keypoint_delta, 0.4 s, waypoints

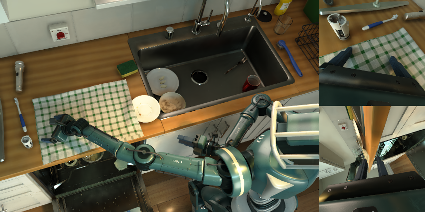R 223 1305 552, -86 31 39, 29 95 -13, 27. L -369 1313 584, -74 63 23, 30 1 95, 110. Camera 2241, 8 87 48, 100 -9 0

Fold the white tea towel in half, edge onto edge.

R500500500 L501498500500501500500501500
